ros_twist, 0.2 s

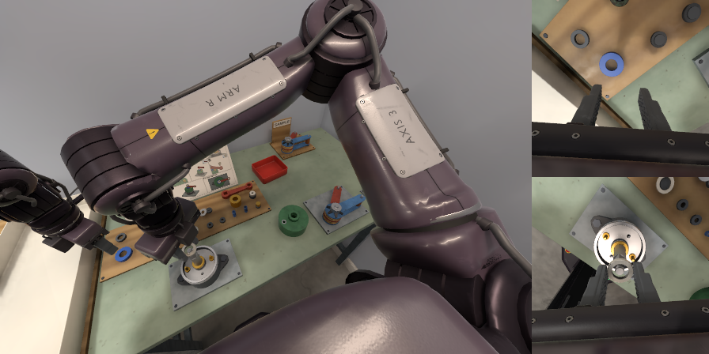R 352 57 160, 0 0 -100, 71 -70 0, 31. L 484 268 105, 0 0 -100, -70 -71 0, 45. Base. Camera 128 -32 570, 62 -30 -72, -44 -90 0

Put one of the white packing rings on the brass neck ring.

right_twist: {linear: {x: -0.007, y: 0.001, z: -0.034}, angular: {x: 0.00, y: 0.00, z: 0.00}}
right_gripper: {position: 0.000}
left_twist: {linear: {x: 0.000, y: 0.000, z: 0.000}, angular: {x: 0.00, y: 0.00, z: 0.00}}
left_gripper: {position: 0.045}
cmd_vel: {linear: {x: 0.000, y: 0.000}, angular: {z: 0.00}}
